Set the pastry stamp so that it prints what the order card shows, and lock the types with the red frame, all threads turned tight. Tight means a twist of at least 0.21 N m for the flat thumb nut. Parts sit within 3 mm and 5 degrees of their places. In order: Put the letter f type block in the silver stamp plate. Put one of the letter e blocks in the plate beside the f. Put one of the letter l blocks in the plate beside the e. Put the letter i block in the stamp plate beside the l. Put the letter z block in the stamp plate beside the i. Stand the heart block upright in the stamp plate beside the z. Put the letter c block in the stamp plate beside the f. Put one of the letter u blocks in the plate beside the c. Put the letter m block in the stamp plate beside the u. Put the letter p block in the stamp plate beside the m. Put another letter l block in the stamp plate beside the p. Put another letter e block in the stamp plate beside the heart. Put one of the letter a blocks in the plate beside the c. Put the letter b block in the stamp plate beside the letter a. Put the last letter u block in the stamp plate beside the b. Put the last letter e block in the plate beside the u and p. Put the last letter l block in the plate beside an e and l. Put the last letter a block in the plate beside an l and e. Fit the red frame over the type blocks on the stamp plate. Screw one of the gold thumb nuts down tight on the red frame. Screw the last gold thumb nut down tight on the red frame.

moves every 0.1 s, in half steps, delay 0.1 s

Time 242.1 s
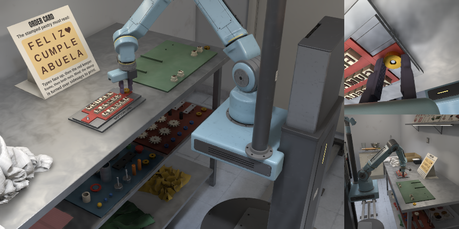C533 R458718625499600501587500549025e516613642

R503500491502604499500
R502500489502608499500
R500500490502610499500
R498500489501612497500
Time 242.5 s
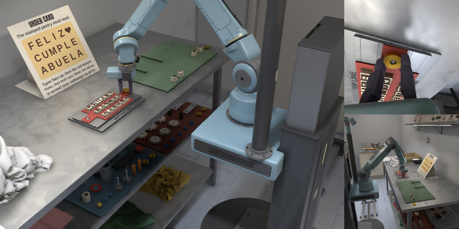C533 R458718623500600501596500473025e514609634

R496500491501612497500e487492470
R495500493501612497500e487494470
R494500495501612497500
R493500497501614497500
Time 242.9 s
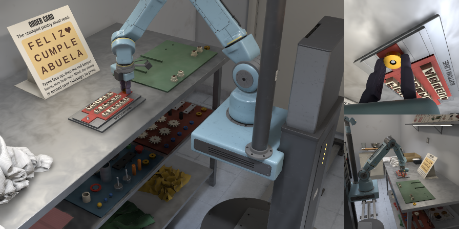C533 R456718621501600501544500410025e511607626

R492500498499612498500
R493500500499614498500
R492500503499614498500
R493500505499612498500
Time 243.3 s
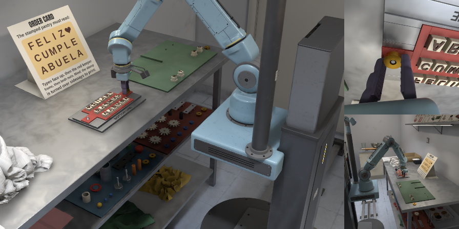C533 R454718621501600499462500407025e508607619

R495500506499614498500
R497500507499614498500
R498500508499612498500
R501500509499612498500e492500474
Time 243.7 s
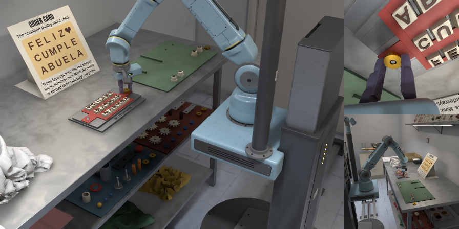C533 R452718623500600499406499467025e506606611

R504500509499612498500
R506500508499612498500
R507500507499612498500
R509500506499610498500
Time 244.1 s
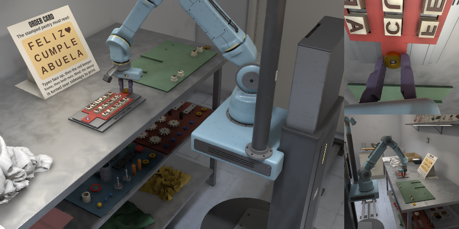C533 R453718626499600499413499549025e504606605

R511500505499612498500
R509500503498612501500
R511500502498612501500
R510500500500596500500
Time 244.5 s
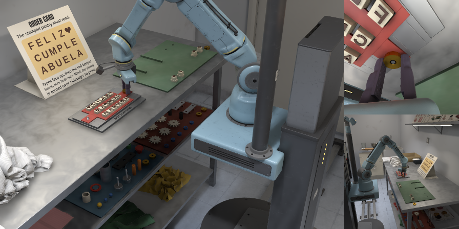C533 R455718627498600500480500598025e502607595

R504500499500554500500
R500500500500518500500
hold
hold
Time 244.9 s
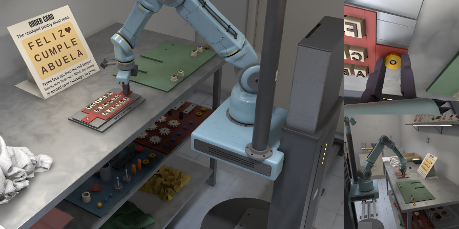C533 R456718627498600501515500599025e501607592

R498500501500498500510
hold
R500500500
hold
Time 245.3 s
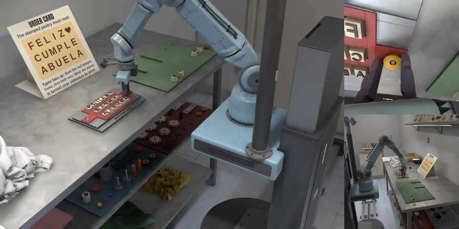C533 R456718627498600501514500599035e501607592

R500500500500486500500
R493500505500444500500e507496534
R489500505500406500500
R486500500500394500500
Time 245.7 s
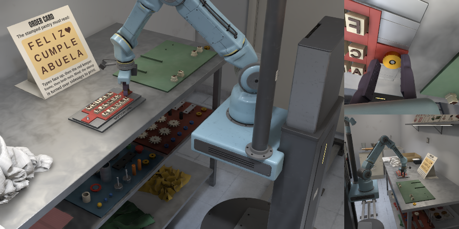C533 R455718628498600500476500597035e502607598

R485500493500388500500
R488500489500388500500
R491500487500390500500
R493500486500390500500
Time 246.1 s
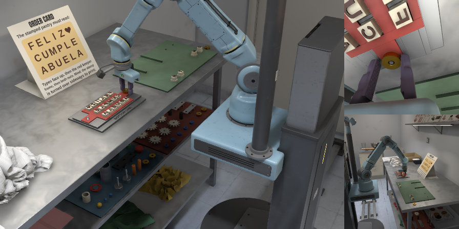C533 R453718626499600499416499555035e504607606

R495500486500390500500
R500500486500390500500
R503500483500390500500
R506500484500388500500
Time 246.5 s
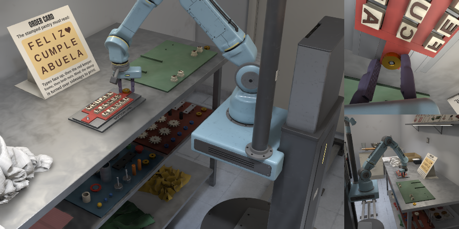C533 R452718622500600498407500464035e506607613

R510500486500390500500e512502535
R512500489500390500500
R514500493500388500500
R515500494500390500500
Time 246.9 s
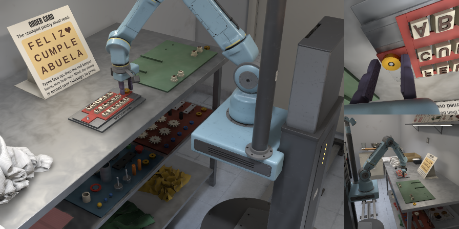C533 R454718620501600499456500410035e508607620

R516500499500392500500
R516500501500388500500
R515502504498390501500
R513502508498392501500
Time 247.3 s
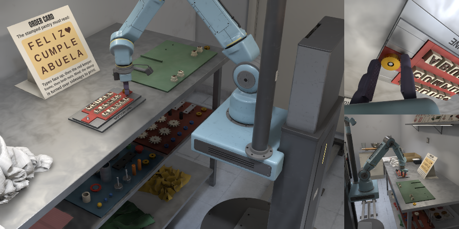C533 R457718620502600501538500408035e512607627

R512500511500390500500
R511500512500390500500
R507500514498390501500
R503500515498394501500
